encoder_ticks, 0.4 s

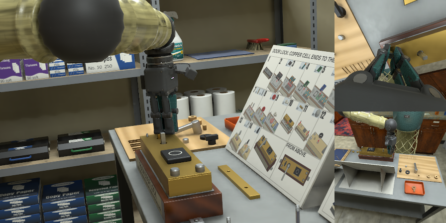R joints 91 41 85 117 -92 -85 106, 639 -85 103, 0 0 -100, -51 -86 0, 13. Torso joints 675. Camera 509 -1206 381, 12 97 -21, 99 -14 -8
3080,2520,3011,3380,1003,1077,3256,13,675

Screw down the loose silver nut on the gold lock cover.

3088,2520,3007,3379,1009,1077,3741,0,671
